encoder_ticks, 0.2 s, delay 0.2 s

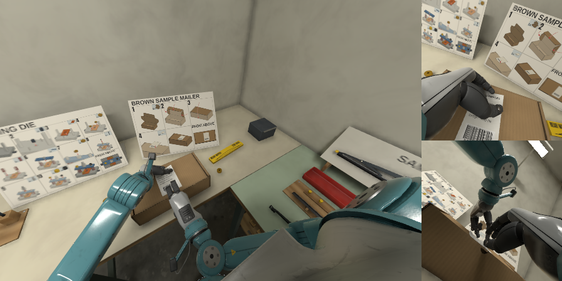R joints 10 23 -66 116 -81 -67 85, 413 -54 106, 85 2 -53, 53 1 85, 12, tips 16 40 124, 21 67 126, 4 67 125. L joints 40 8 -52 100 7 -73 112, 526 -64 106, 21 -75 -62, -82 -48 30, 19, tips 15 -24 124, 15 -72 126, 7 -43 74. Torso joints 307. Base. Head -31 42. Camera 137 -43 570, 64 -38 -67, -51 -86 0
2159,2308,1295,3372,1124,1281,3020,12,16,40,124,21,67,126,4,67,125,2505,2139,1453,3189,2129,1220,3327,19,15,-24,124,15,-72,126,7,-43,74,307,0,0,2048,1696,2525

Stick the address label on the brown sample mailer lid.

2146,2380,1320,3445,1169,1289,3010,14,16,33,125,21,61,126,4,63,126,2509,2135,1458,3180,2149,1202,3321,29,15,-24,124,8,-91,125,7,-43,74,306,0,0,2048,1697,2525
